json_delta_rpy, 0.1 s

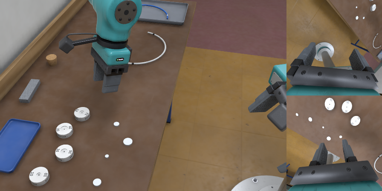R 740 -62 189, 23 10 -97, 31 -95 -3, 44. L 494 244 285, 34 -26 -91, 7 -95 30, 94. Camera 761 514 655, -14 -73 -67, -98 20 0

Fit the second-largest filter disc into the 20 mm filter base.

{"right": {"position": {"x": 7.5, "y": 18.8, "z": -10.5}, "rotation": {"roll": 0.1, "pitch": 0.3, "yaw": -0.8}}}
